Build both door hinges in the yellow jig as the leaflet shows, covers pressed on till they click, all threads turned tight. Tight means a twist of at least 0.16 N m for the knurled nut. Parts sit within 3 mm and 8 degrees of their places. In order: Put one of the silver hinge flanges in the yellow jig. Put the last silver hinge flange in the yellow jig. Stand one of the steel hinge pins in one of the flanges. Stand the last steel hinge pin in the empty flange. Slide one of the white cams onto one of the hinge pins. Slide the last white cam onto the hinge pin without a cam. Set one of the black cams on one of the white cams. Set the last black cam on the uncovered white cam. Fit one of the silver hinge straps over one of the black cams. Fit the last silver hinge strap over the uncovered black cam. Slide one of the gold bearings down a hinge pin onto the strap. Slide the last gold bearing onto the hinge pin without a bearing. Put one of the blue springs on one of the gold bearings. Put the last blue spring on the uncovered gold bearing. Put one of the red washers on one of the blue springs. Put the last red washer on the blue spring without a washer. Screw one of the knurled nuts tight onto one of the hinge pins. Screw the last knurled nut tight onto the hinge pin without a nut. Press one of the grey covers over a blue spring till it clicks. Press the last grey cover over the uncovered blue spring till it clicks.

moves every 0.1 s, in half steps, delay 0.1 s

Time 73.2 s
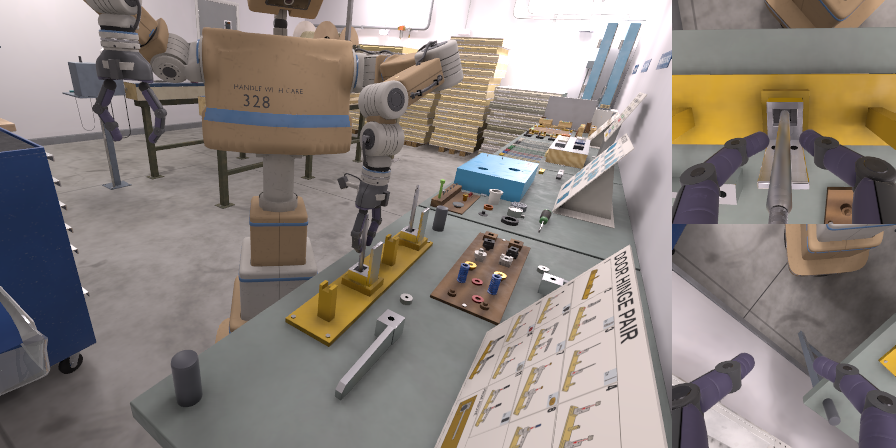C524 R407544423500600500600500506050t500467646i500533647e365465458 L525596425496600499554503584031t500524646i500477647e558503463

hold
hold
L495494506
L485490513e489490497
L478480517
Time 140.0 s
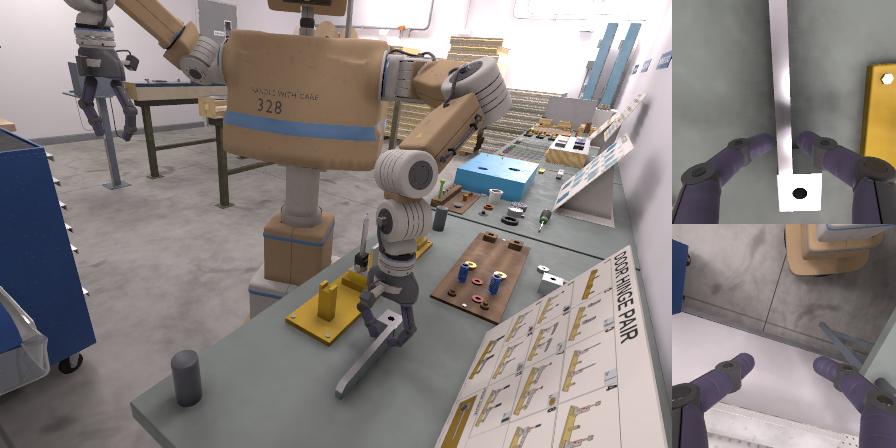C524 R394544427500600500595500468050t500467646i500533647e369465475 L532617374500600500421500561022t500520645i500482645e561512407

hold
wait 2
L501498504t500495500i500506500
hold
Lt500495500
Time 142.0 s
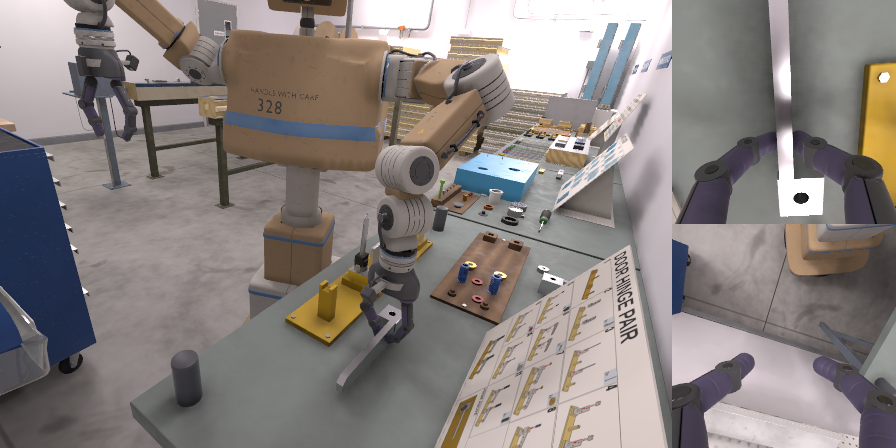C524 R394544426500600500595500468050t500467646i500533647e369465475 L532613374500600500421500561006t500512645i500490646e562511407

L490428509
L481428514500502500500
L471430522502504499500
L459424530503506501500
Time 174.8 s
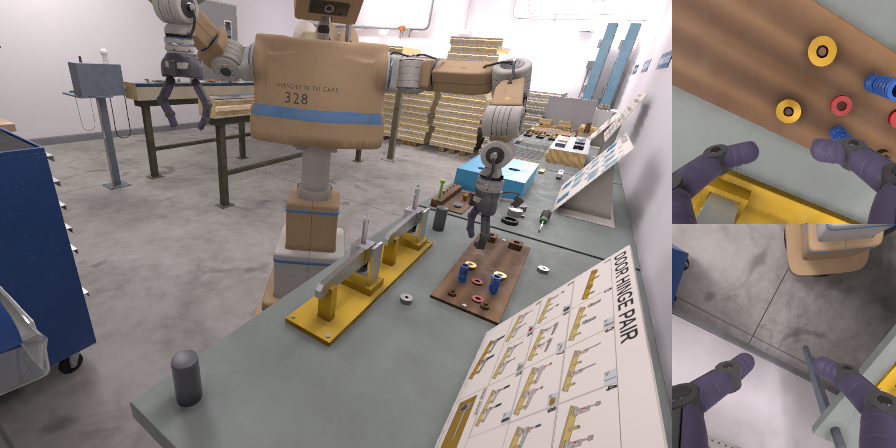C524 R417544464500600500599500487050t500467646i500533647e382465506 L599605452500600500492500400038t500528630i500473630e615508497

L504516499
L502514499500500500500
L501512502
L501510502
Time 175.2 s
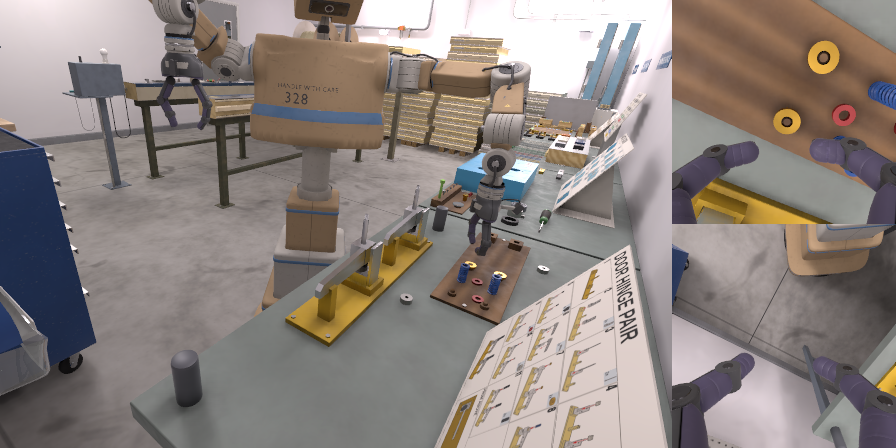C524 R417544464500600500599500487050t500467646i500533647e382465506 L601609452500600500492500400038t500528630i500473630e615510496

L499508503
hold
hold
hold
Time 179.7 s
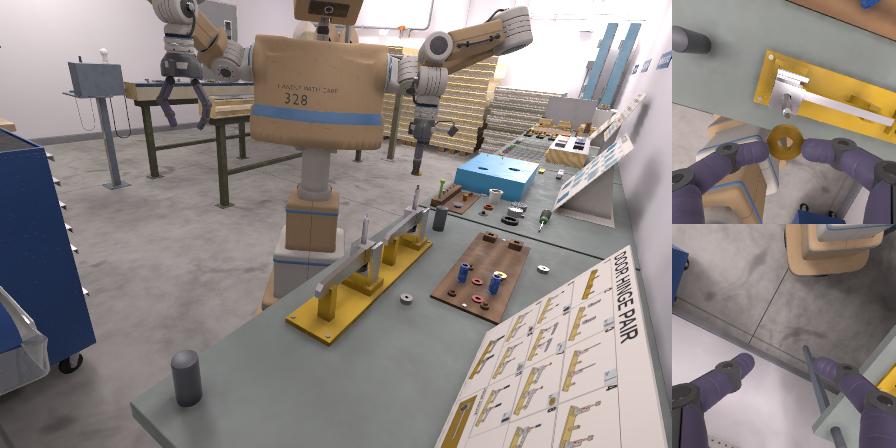C524 R417544464500600500599500487050t500467646i500533647e382465506 L561571484500600499474499403024t500521630i500481631e608480500

Lt500498499
hold
hold
L510502497
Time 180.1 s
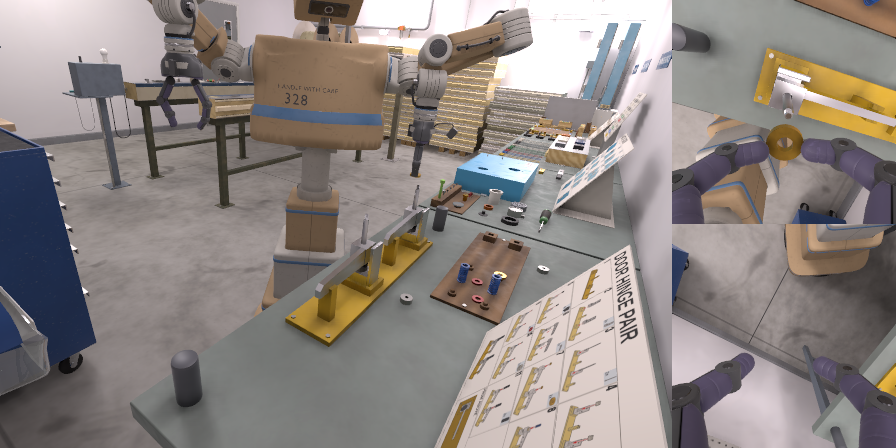C524 R417544464500600500599500487050t500467646i500533647e382465506 L561572484500600499474499403024t500521630i500481630e608481499

L516508491
L517516493502500499500
L510520497
L504520499
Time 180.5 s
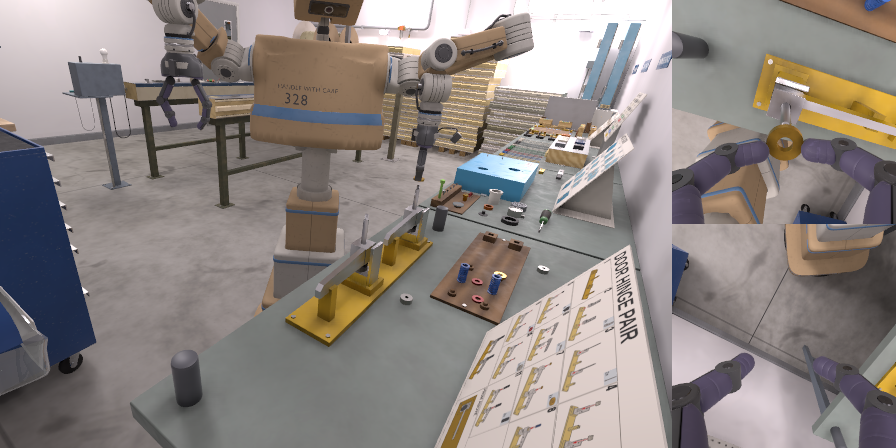C524 R417544464500600500599500487050t500467646i500533647e382465506 L564575482500600501474501403024t500521630i500481630e610483499

L501520502
L499520503
L499520503
L499520503
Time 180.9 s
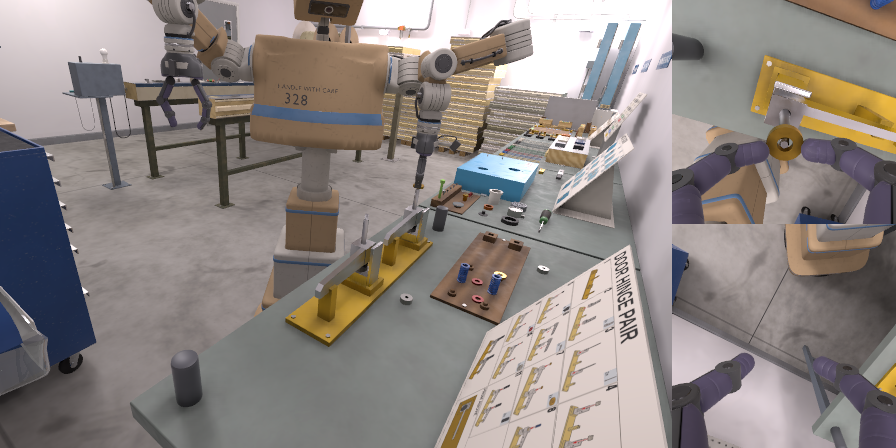C524 R417544464500600500599500487050t500467646i500533647e382465506 L564580482500600500474500403024t500521630i500481630e610486497

L501524502
L499534504
L499540503e495524483
L499542503e493524483
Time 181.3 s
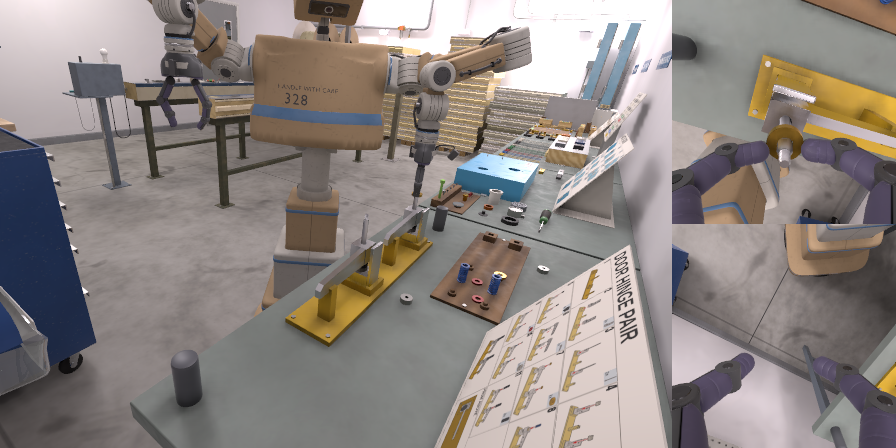C524 R417544464500600500599500487050t500467646i500533647e382465506 L564586482500600501474501403024t500521630i500481630e609490495

L499540503
L499532504t500497498i500505498
L499520504t500497499i500504499
L501510502t500498499
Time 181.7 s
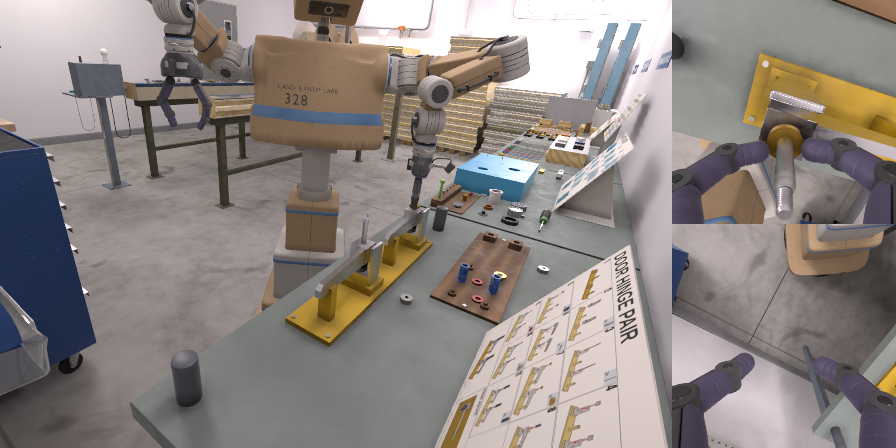C524 R417544464500600500599500487050t500467646i500533647e382465506 L564594482500600501474501403024t500521630i500481630e608495492

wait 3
Li500503498
Lt500499500i500501500
Lt500501500i500499500
Lt500504500i500497500
Lt500506501i500494500
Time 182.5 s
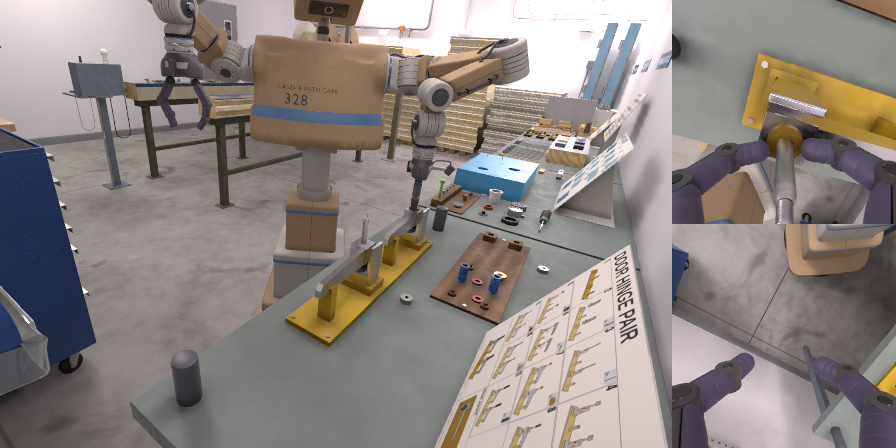C524 R417544464500600500599500487050t500467646i500533647e382465506 L564595482500600500474500403024t500521630i500481631e608497491

Lt500506500i500492500
Lt500503500i500494500
hold
hold
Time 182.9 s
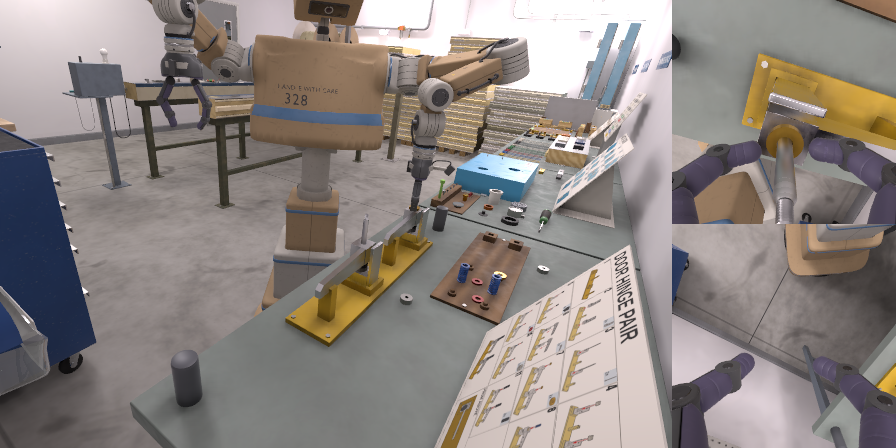C524 R417544464500600500599500487050t500467646i500533647e382465506 L564595482500600500474500403037t500527630i500474631e608497491

hold
L499494503
L499482503
L499468503
L499454503
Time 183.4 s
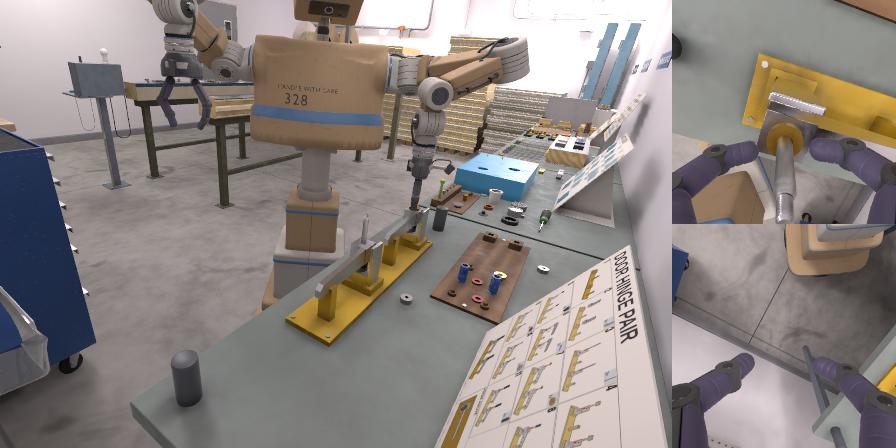C524 R417544464500600500599500487050t500467646i500533647e382465506 L564594482500600500474500403038t500528630i500473631e608496492

L503448501
L508460498
L516478491500498500500
L531496478500494500500
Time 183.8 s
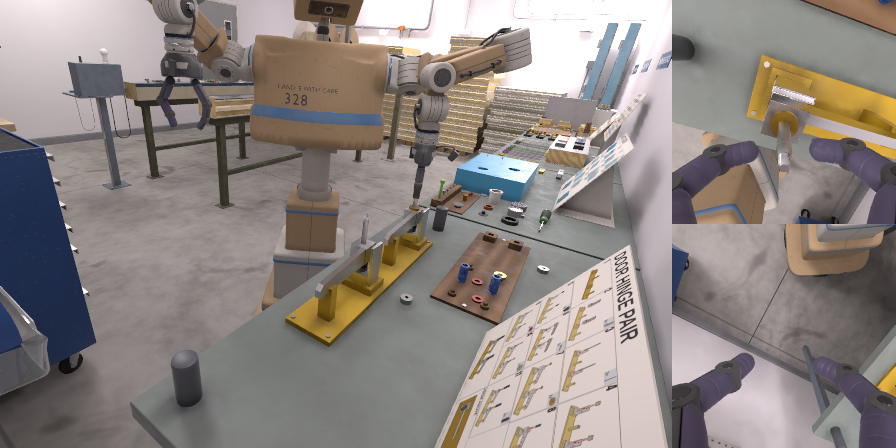C524 R417544464500600500599500487050t500467646i500533647e382465506 L565585482500600500474500403038t500528630i500473631e610490495

L545510465500490500500
L559524454500484500500
L573534445500478500500
L583542438499472498500
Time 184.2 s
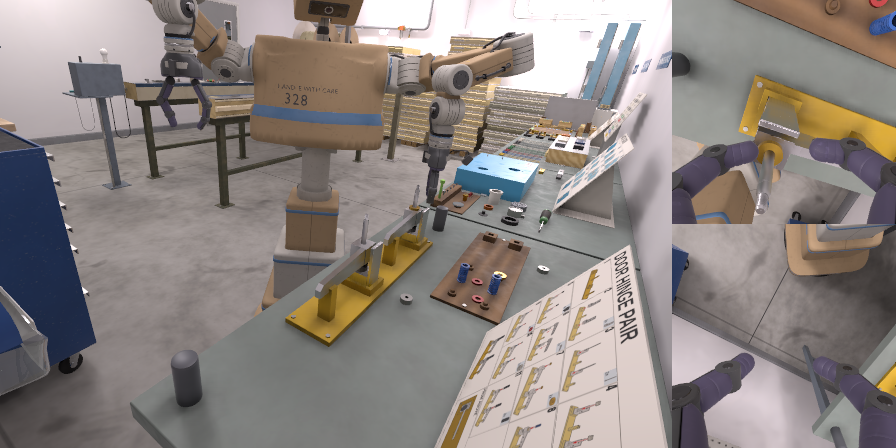C524 R417544464500600500599500487050t500467646i500533647e382465506 L573587474499600500481500402038t500528630i500473631e615494499

L591548431497468499500e513546502
L595552428497466499500
L595554428497466499500
L589550430497470499500e483542472
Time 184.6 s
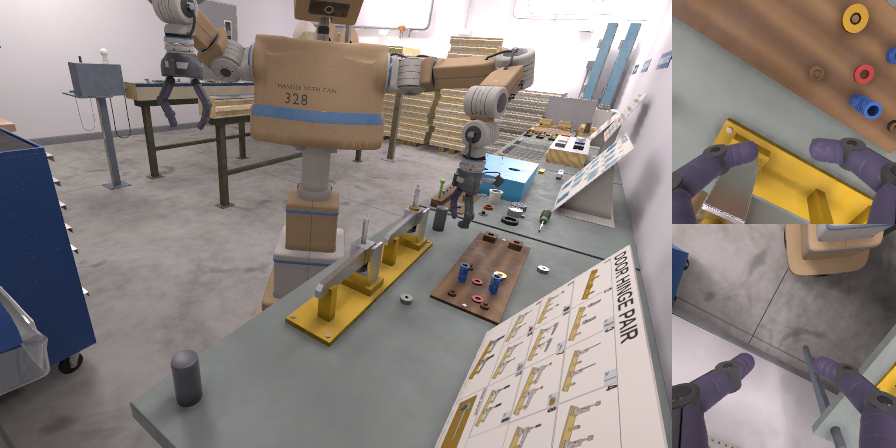C524 R417544464500600500599500487050t500467646i500533647e382465506 L592597460499600501503501400038t500528630i500473631e617502500

L581544437496474499500e476542470
L567536447496480499500e473538467
L555528455497486497500e465538463
L539522464497492497500e465534469
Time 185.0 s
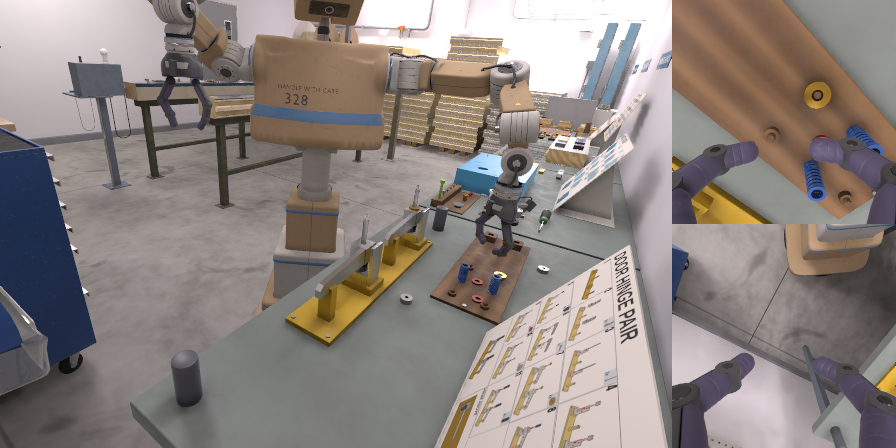C524 R417544464500600500599500487050t500467646i500533647e382465506 L611608446498600501523501403038t500528630i500473631e611512492

L526514477e473530475
L513504489497498499500e484516488
L501500497
hold
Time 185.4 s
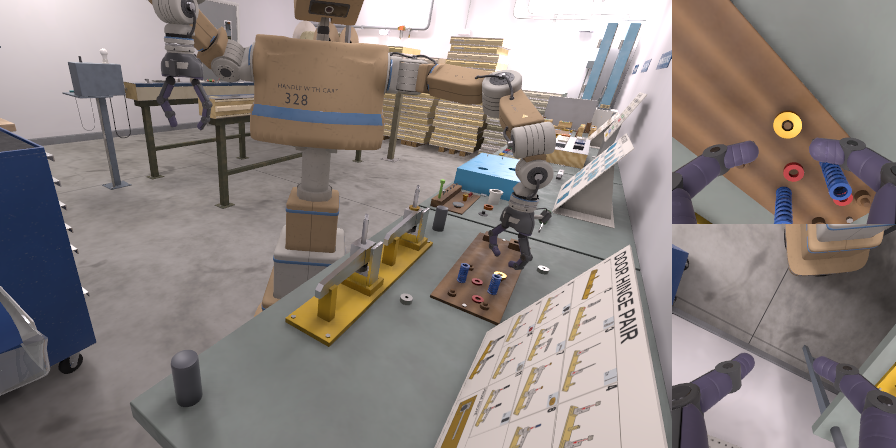C524 R417544464500600500599500487050t500467646i500533647e382465506 L616611441499600500526500403038t500528630i500473631e608515489

hold
hold
hold
hold
L497496505
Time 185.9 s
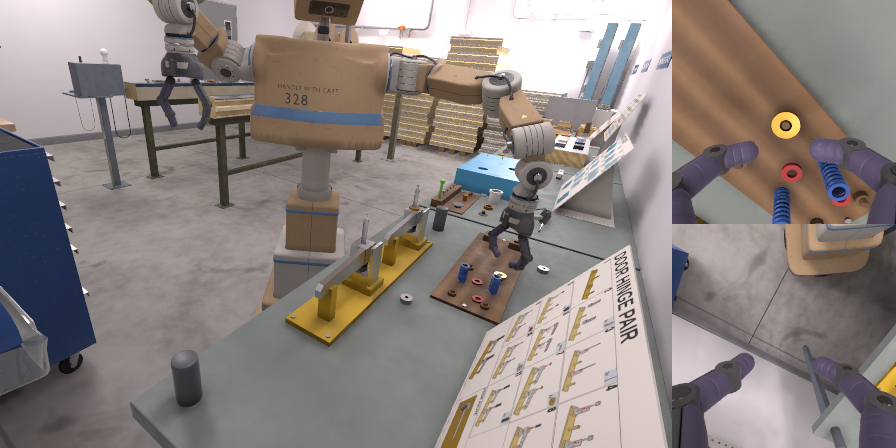C524 R417544464500600500599500487050t500467646i500533647e382465506 L616611441499600500526500403038t500528630i500473631e608515489

hold
hold
hold
L499508503
L499520503
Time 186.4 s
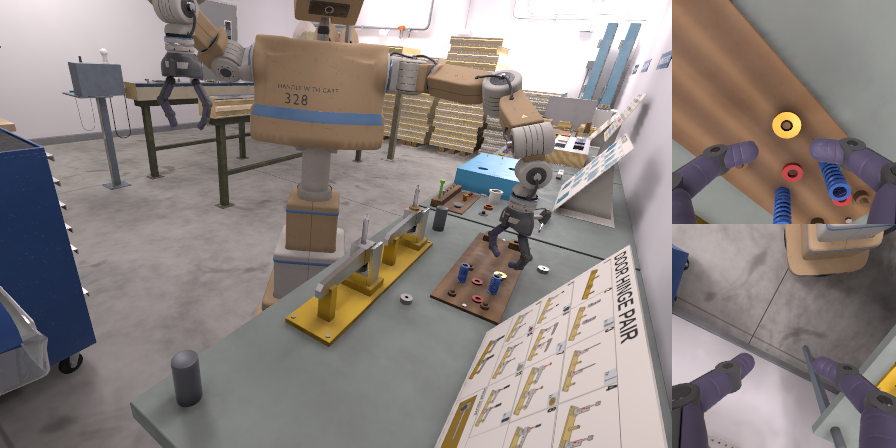C524 R417544464500600500599500487050t500467646i500533647e382465506 L616611441499600500526500403038t500528630i500473631e608515490

L499528503
L498530501499500498500
L497528503
L499522503
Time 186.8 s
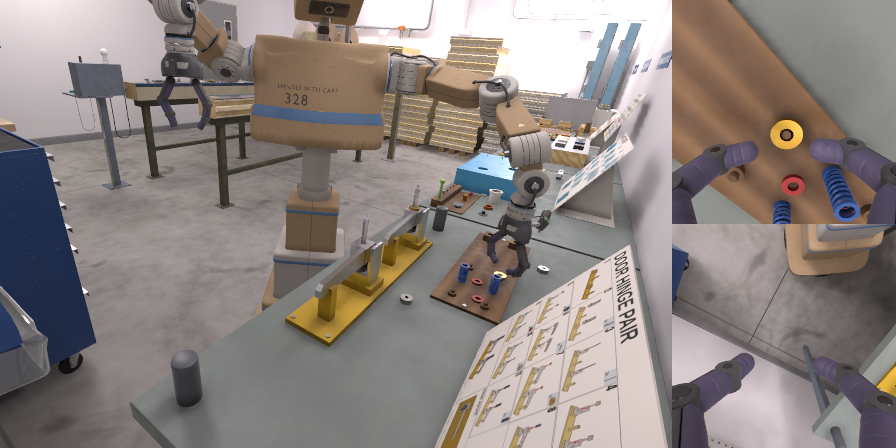C524 R417544464500600500599500487050t500467646i500533647e382465506 L616617441500600500526500403038t500528630i500473631e606519488

L499514503
L497510503
hold
L499498503
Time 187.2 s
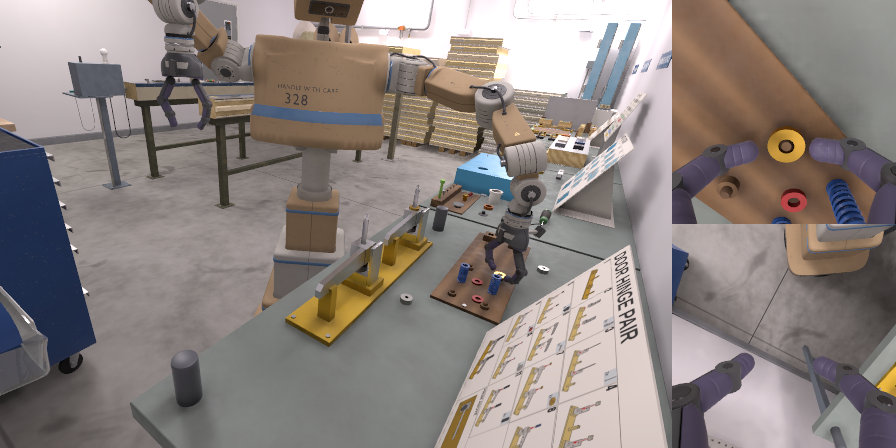C524 R417544464500600500599500487050t500467646i500533647e382465506 L616622441500600500526500403038t500528630i500473631e604523487

hold
hold
Lt500492500i500506500
Lt500488500i500512500
Lt500491500i500509500
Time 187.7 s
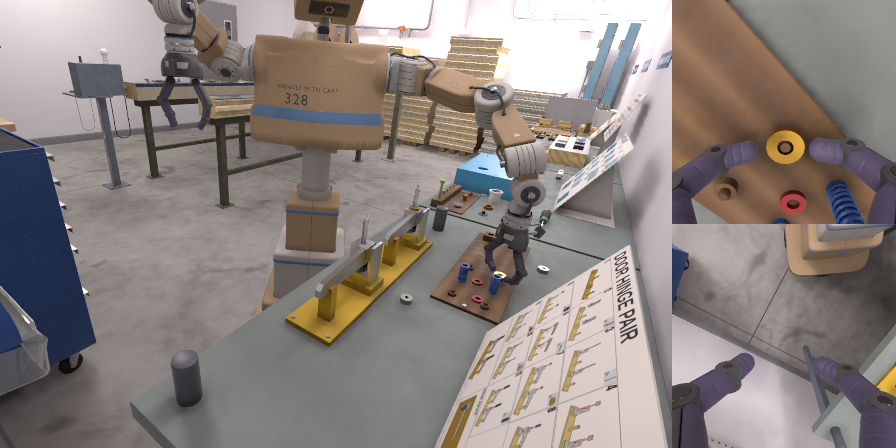C524 R417544464500600500599500487050t500467646i500533647e382465506 L616622441500600500526500403036t500526630i500473631e604523487

Lt500500499i500502499
L497496505t500500498i500502497
L497486505
L499474504t500497498i500504498
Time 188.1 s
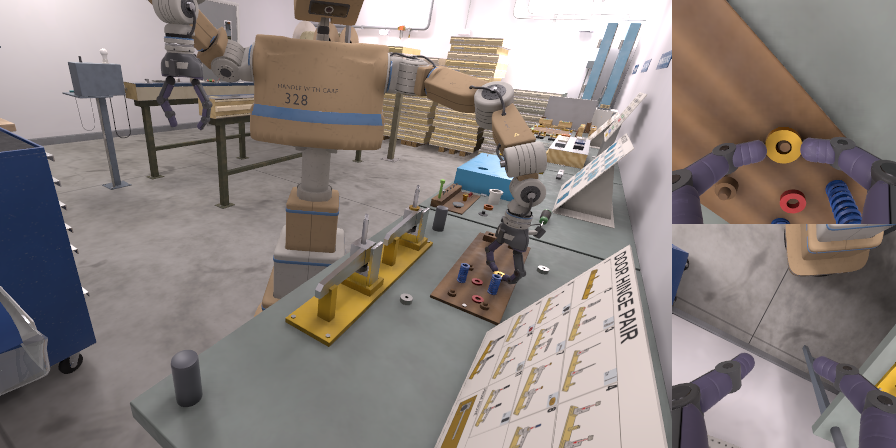C524 R417544464500600500599500487050t500467646i500533647e382465506 L616622441500600500526500403025t500521630i500479631e604523487

L499462503t500496499i500504499
L497454503i500504499
L495458504t500497502i500503502
L495474504t500500501i500499502
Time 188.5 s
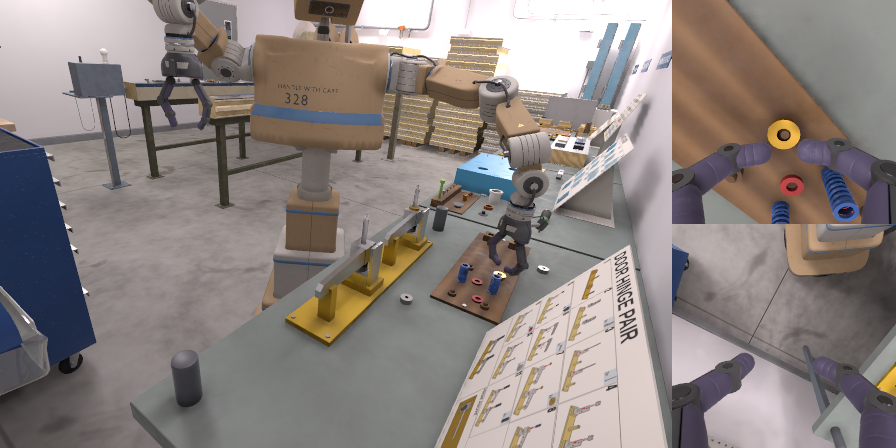C524 R417544464500600500599500487050t500467646i500533647e382465506 L616615441500600499526499403017t500517629i500483628e607518489

L497490503i500501501
Li500500501
Lt500499499i500503499
L497500503t500500499i500500499
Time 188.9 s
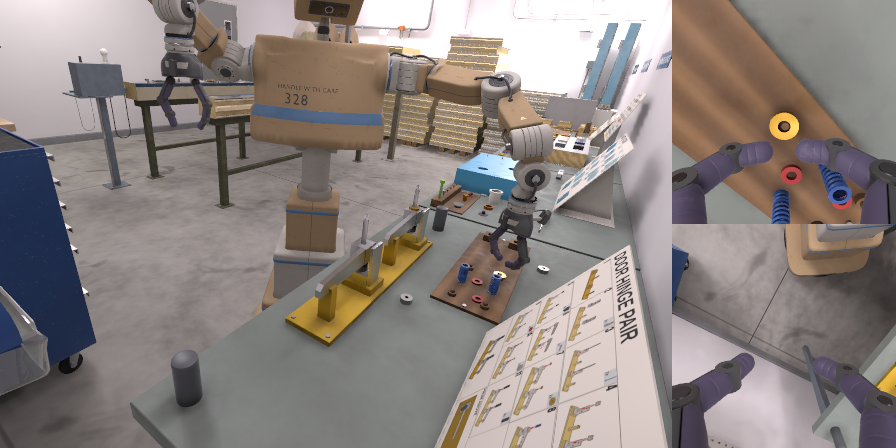C524 R417544464500600500599500487050t500467646i500533647e382465506 L616612441500600500526500404016t500517630i500484630e608516489

L497504503t500505500i500495500
L499510504t500510501i500489501
L499514504t500510501i500489501
L499516504
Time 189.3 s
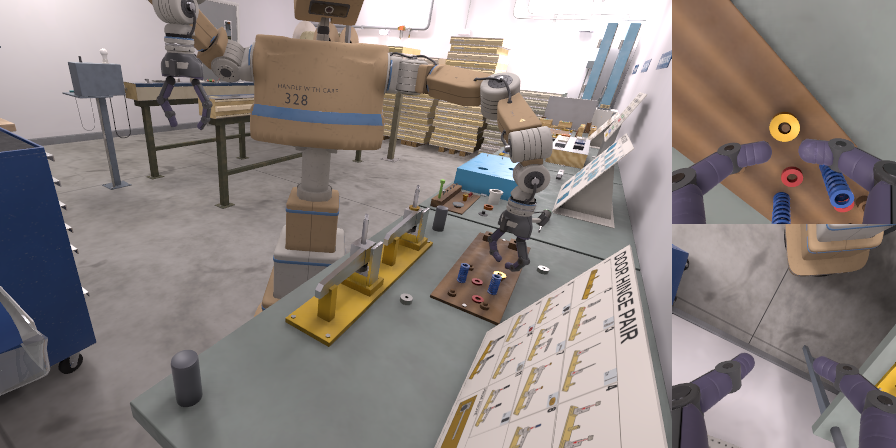C524 R417544464500600500599500487050t500467646i500533647e382465506 L616614441500600500526500403024t500521629i500481630e607517489

L499516503i500496500
L499514503
L499514504
L499512504
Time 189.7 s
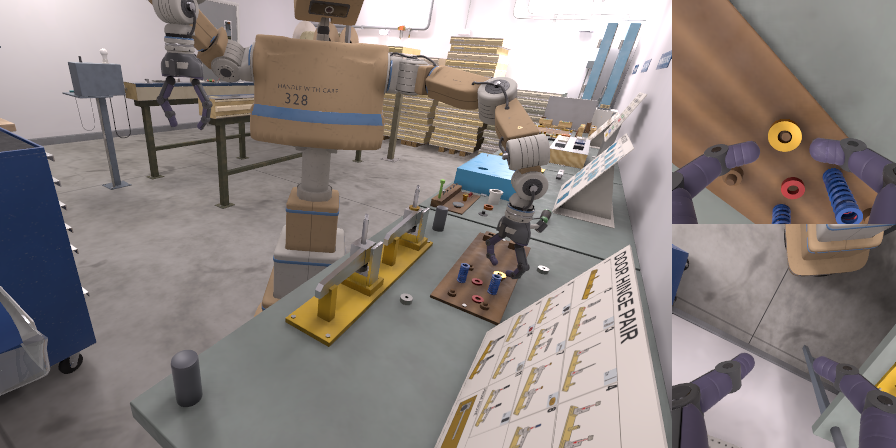C524 R417544464500600500599500487050t500467646i500533647e382465506 L616618441500600500526500404038t500528630i500474631e606520488

L499510503
L497508503
L497506503
L499504503
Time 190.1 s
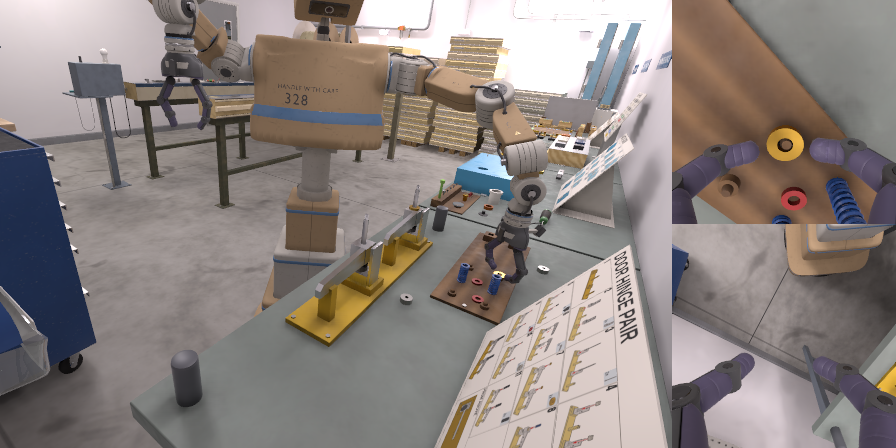C524 R417544464500600500599500487050t500467646i500533647e382465506 L616621441500600500526500403038t500528630i500473631e605522488

L499502503
hold
hold
Lt500495500i500502500
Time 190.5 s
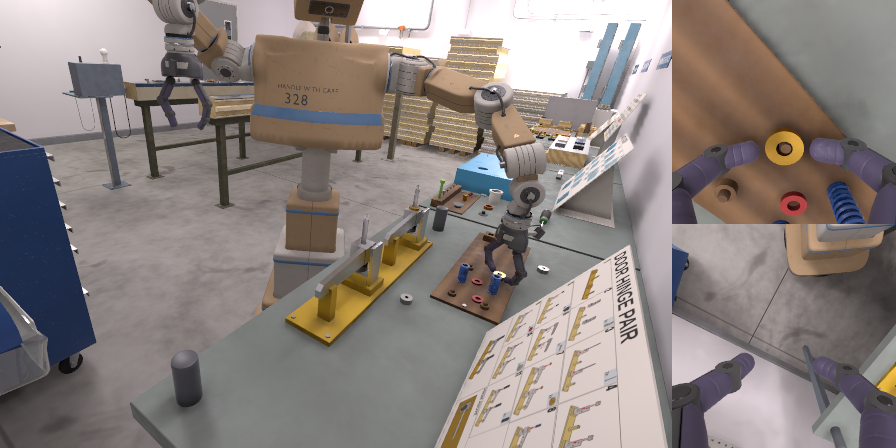C524 R417544464500600500599500487050t500467646i500533647e382465506 L616622441500600500526500403038t500528630i500473631e604523487

Lt500487500i500512500
Lt500495500i500504500
Lt500498499i500503499
Lt500499498i500502497
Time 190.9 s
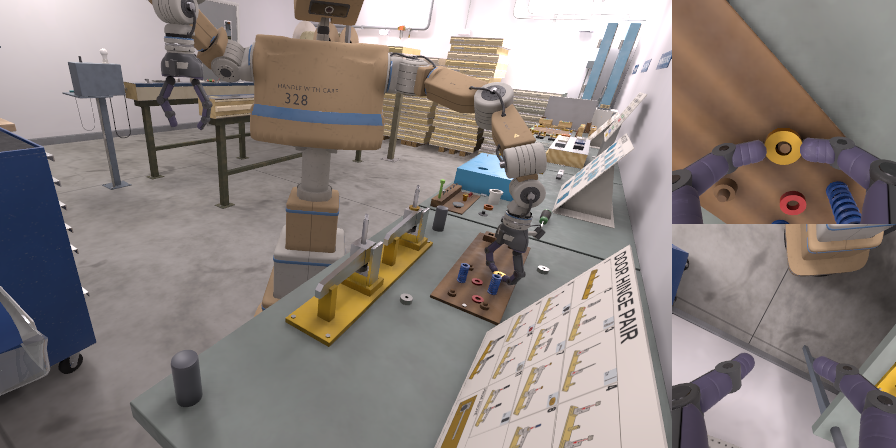C524 R417544464500600500599500487050t500467646i500533647e382465506 L616622441500600500526500403027t500522630i500478631e604523487

L497492505
L497484505t500496499i500504498
L499478504
L499476504t500496499i500503500
L497472505t500496499i500503500
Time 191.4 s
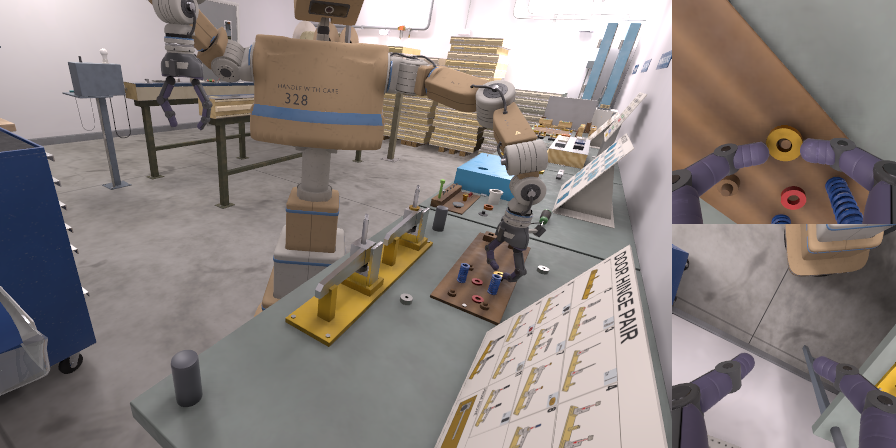C524 R417544464500600500599500487050t500467646i500533647e382465506 L616620441500600500526500403021t500519629i500482628e606521488

L497476503i500503500
L499484503t500499501i500501502
Lt500501501i500499502
Lt500499500i500503500
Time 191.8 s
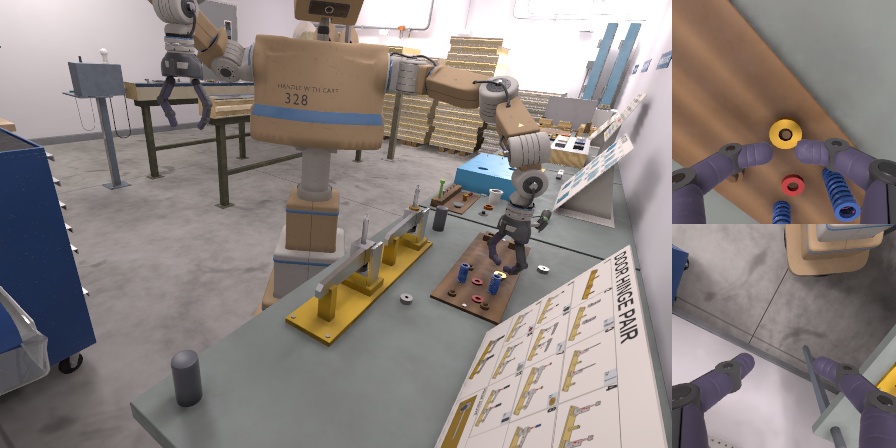C524 R417544464500600500599500487050t500467646i500533647e382465506 L616616441500600500526500403015t500516629i500484629e607519489

Lt500499501i500502501
Lt500501501i500499501
Lt500507501i500492501
Lt500512502i500488501
Lt500510500i500489500
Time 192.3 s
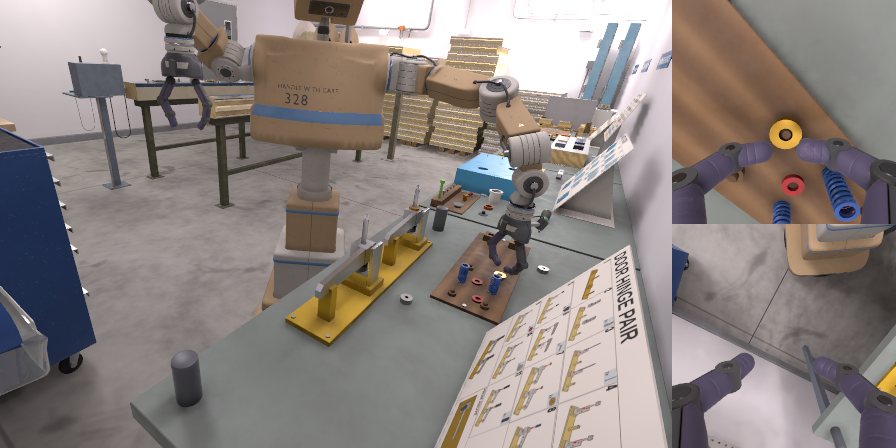C524 R417544464500600500599500487050t500467646i500533647e382465506 L616616441500600500526500403026t500522631i500480631e607519489

hold
hold
Lt500501500
hold
hold
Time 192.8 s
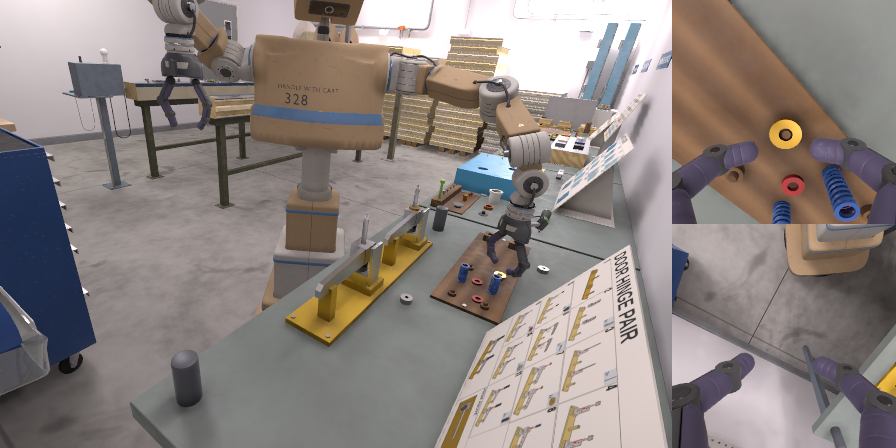C524 R417544464500600500599500487050t500467646i500533647e382465506 L616616441500600500526500403039t500528631i500473631e607519489

hold
L499502503
L499508503
L499514503
L498516501
L498516501
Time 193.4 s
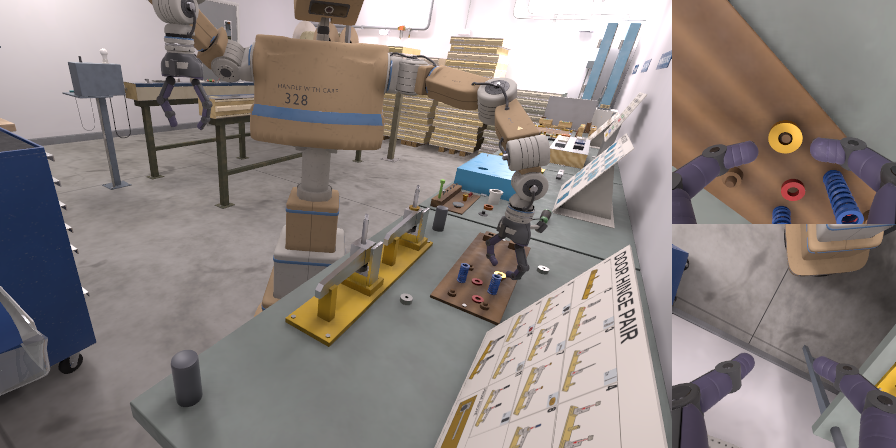C524 R417544464500600500599500487050t500467646i500533647e382465506 L616619441500600500526500403039t500528631i500473631e605521488

L497516503
L499510503
L497506503
L497502503
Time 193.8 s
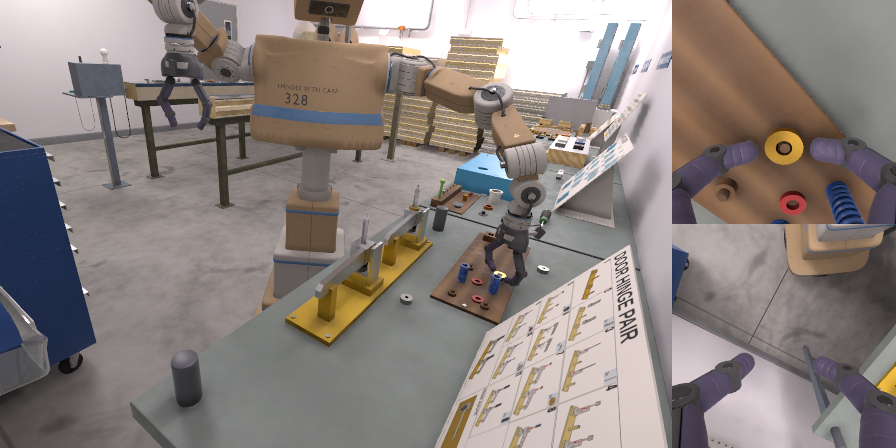C524 R417544464500600500599500487050t500467646i500533647e382465506 L616622441500600500526500403039t500528631i500473631e604524487

hold
hold
L499496504t500494500i500505500
Lt500487500i500512500
Li500512500
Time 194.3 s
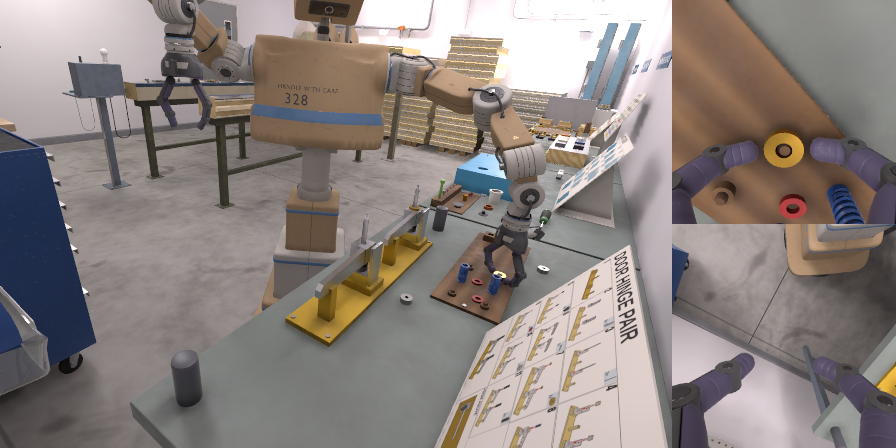C524 R417544464500600500599500487050t500467646i500533647e382465506 L616623441500600500526500403038t500527631i500473631e604524487

Lt500501499i500501499
Lt500501497i500503497
Lt500499496i500506495
Li500506497
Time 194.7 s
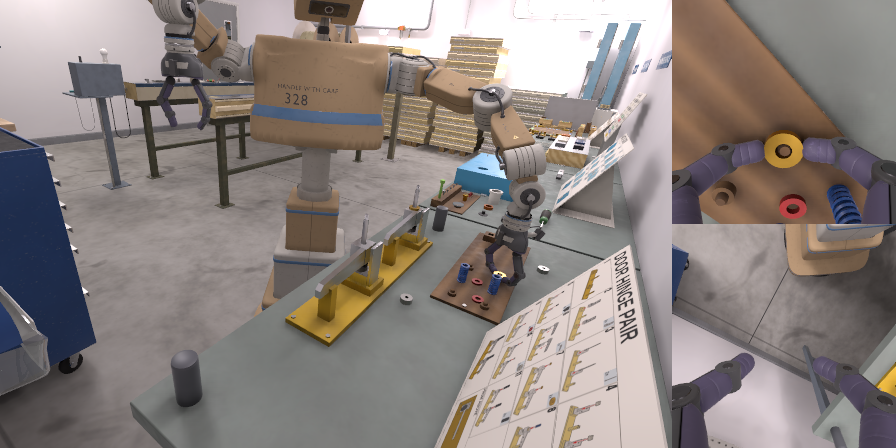C524 R417544464500600500599500487050t500467646i500533647e382465506 L616623441500600500526500403027t500522630i500478631e604524487

Lt500495499i500507498
Lt500495499
hold
Lt500495499i500507498
L497494503t500495498
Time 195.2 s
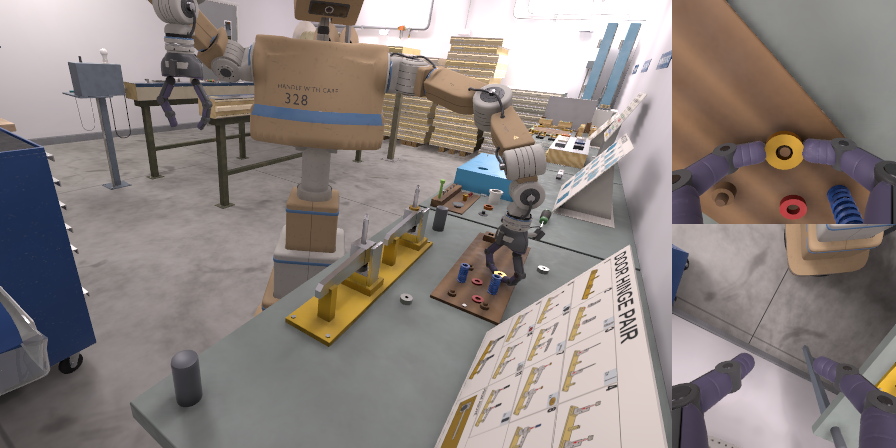C524 R417544464500600500599500487050t500467646i500533647e382465506 L616623441500600500526500403025t500521629i500480630e604524487

L497486503i500508497
L499478503
L499470504
L497466505
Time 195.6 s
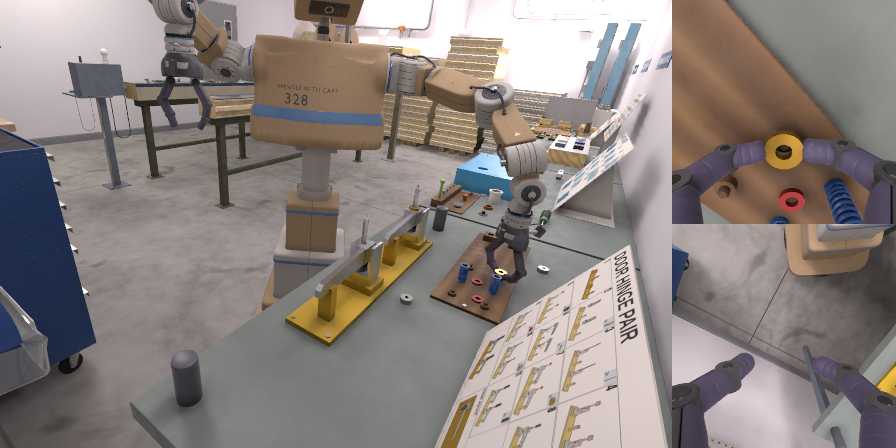C524 R417544464500600500599500487050t500467646i500533647e382465506 L616621440500600500526500403024t500521630i500480630e604523487

L495458504
L488454502500502500500
L473452500500506500500
L453454496500510500500
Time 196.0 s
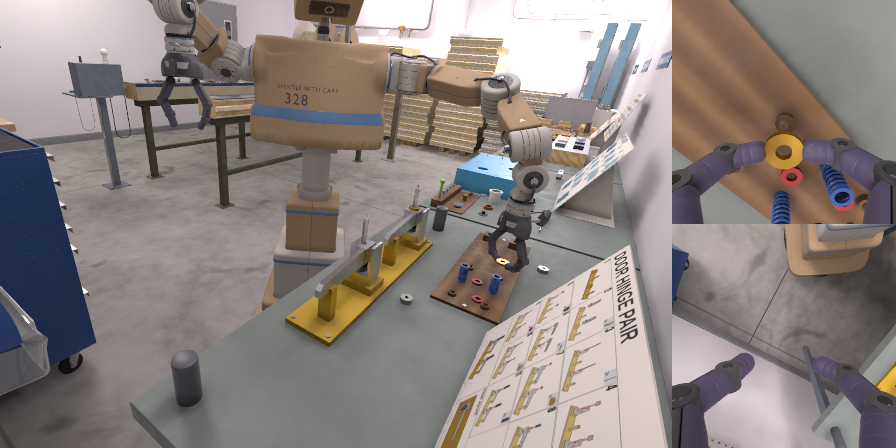C524 R417544464500600500599500487050t500467646i500533647e382465506 L615612440500600499525499403024t500521630i500480630e607517489

L429448493503516501500
L411444491503522501500
L398440488500528500500
L389438487500532500500
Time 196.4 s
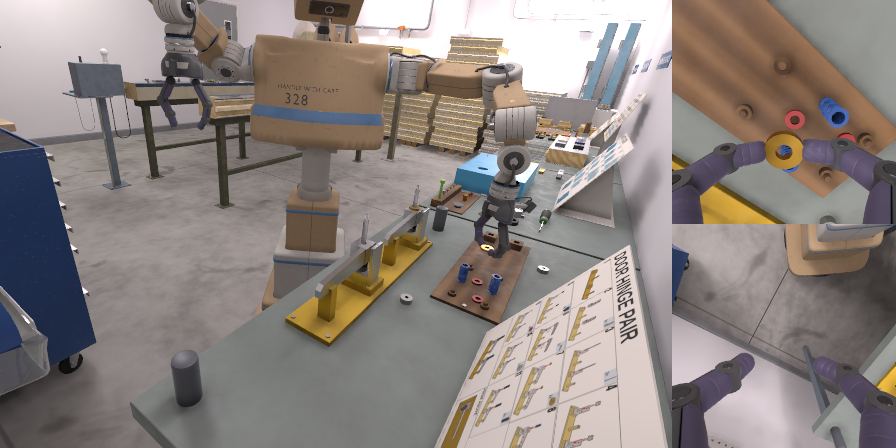C524 R417544464500600500599500487050t500467646i500533647e382465506 L599602438500600500512500401024t500521630i500480630e606511488

L380436486500536500500
L380438486503538501500e433462462
L380438486503540501500e421450464
L384438486500540500500e414450468
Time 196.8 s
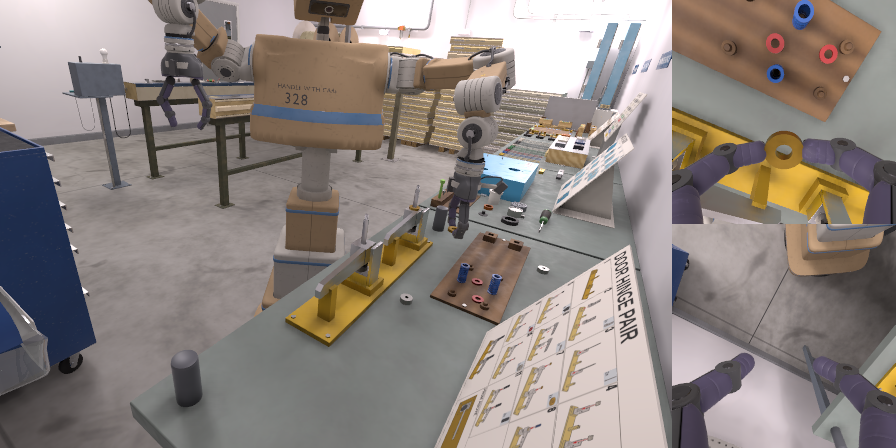C524 R417544464500600500599500487050t500467646i500533647e382465506 L575589435500600500486500401024t500521630i500480630e597503482

L383436487500538500500
L383438487501536502500e398458478
L382438485501534502500e388458483
L389442487500532500500
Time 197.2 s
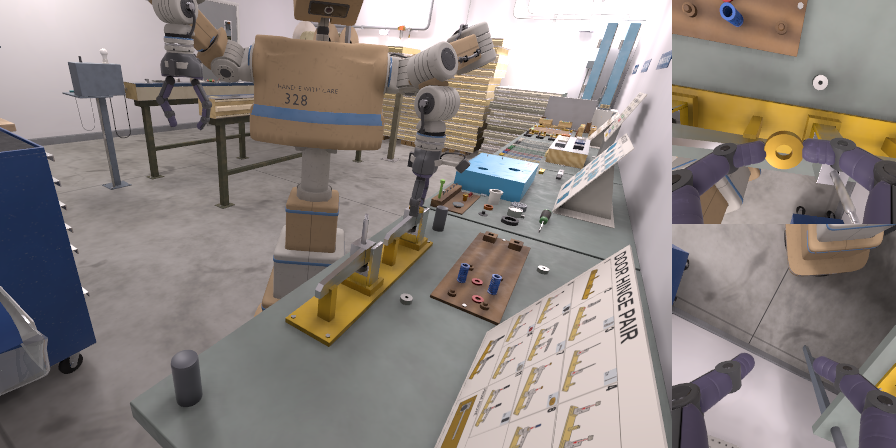C524 R416544464500600500599500487050t500467646i500533647e382465506 L550577431500600500459500409024t500521630i500480630e579492477

L391450488500526500500
L404464489500520500500
L424484491499512503500
L439500494499506503500
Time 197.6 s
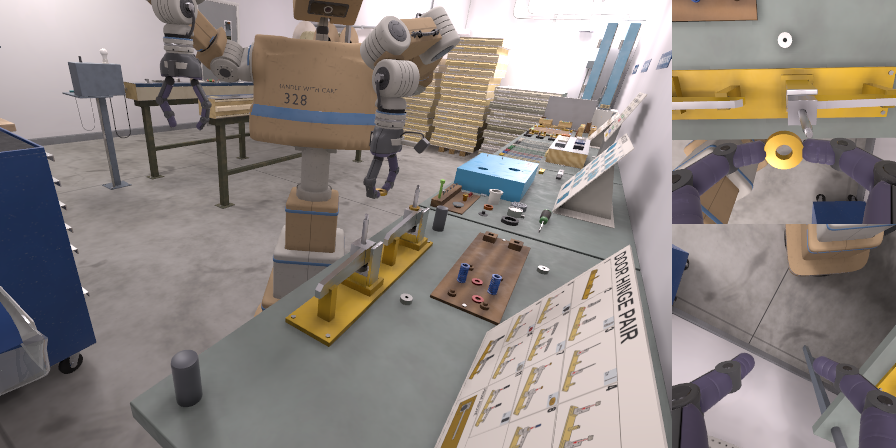C524 R416544464500600500599500487050t500467646i500533647e382465506 L528568428500600500444500417024t500521630i500480630e556488476

L468516500
L488526502
L499520503
hold
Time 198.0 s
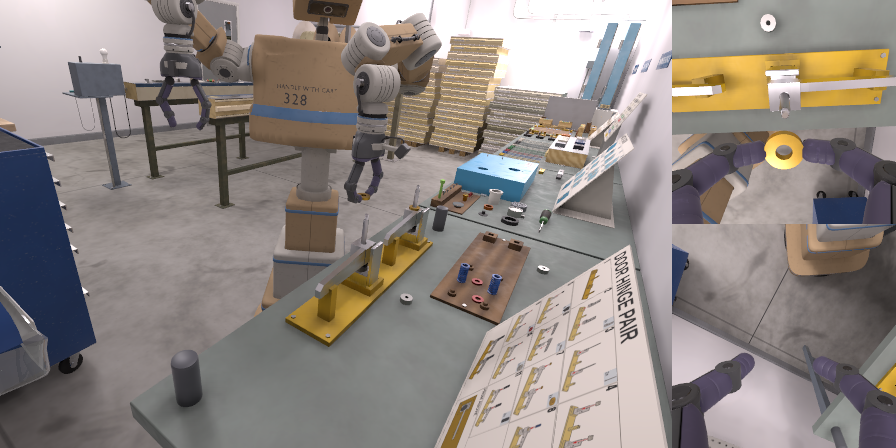C524 R416544464500600500599500487050t500467646i500533647e382465506 L521572427500600500443500418024t500521630i500480630e547491476

hold
hold
hold
L504498505
L508498506
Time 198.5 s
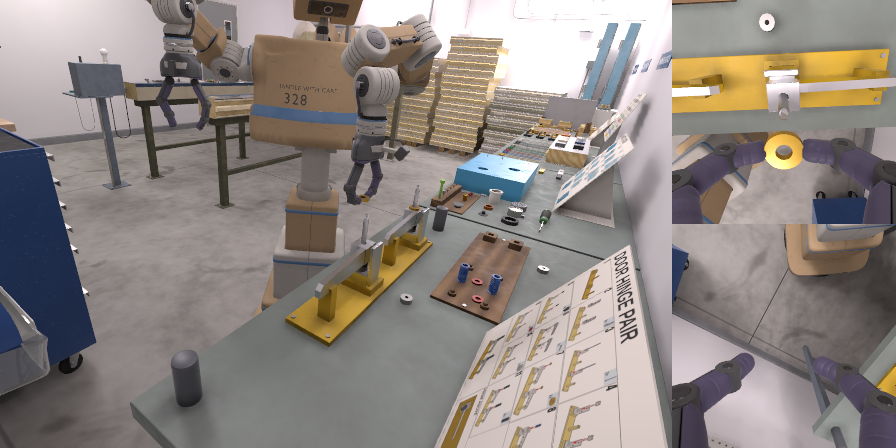C524 R416544464500600500599500487050t500467646i500533647e382465506 L521572427500600500443500418024t500521630i500480630e547492476

L509498508
L506498506
hold
hold
